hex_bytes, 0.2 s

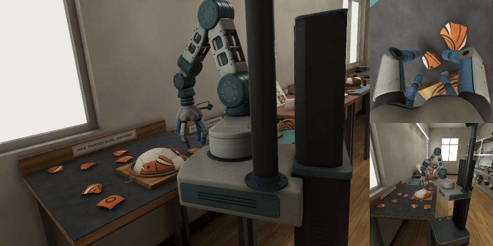R 2 318 1048, 4 100 -2, -51 0 -86, 75, tips 0 -47 158, 47 0 157, 0 47 157, -47 0 157. Base. Camera 371, -2 22 98, 99 11 0

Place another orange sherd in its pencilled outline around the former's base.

7EE8058BD8017FF81596B800800800800800800800800800800800800800800800
